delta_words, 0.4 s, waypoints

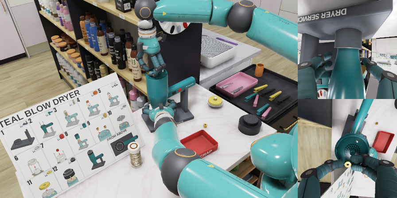R -33 490 810, -1 100 0, 71 1 -71, 14, tips 0 -16 129, 12 14 130, -12 15 131. L -10 650 813, -9 34 94, -100 0 -9, 74, tips 0 46 145, 12 -45 146, -12 -46 147. Base. Camera 735, -5 60 80, 100 8 0

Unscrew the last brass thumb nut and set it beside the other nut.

R right 2 near 4 tipnear 1 cw 56 open 1t500499500i500501500m500500500 L left 1 open 1t500500500i500499500m500500500 B500500500
